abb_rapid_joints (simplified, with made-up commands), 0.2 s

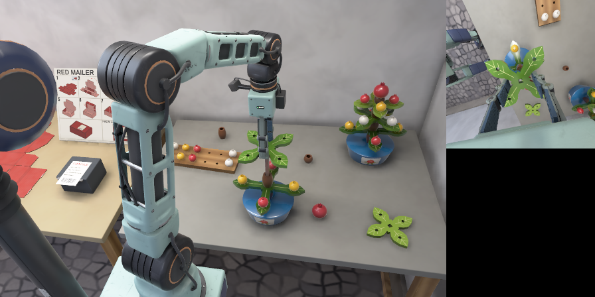R joints 17 7 -6 105 1 67 -110, 416 -168 278, 2 -1 -100, 100 -7 2, 58. Torso joints 287. Base. Camera -312 -261 890, 73 22 -64, 20 -97 -10
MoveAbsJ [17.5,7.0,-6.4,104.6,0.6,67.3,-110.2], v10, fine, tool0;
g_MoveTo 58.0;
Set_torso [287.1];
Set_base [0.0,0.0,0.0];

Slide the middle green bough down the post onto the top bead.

MoveAbsJ [17.5,7.2,-6.4,105.2,0.6,66.5,-110.1], v30, fine, tool0;
g_MoveTo 48.7;
Set_base [-0.2,-0.1,0.0];
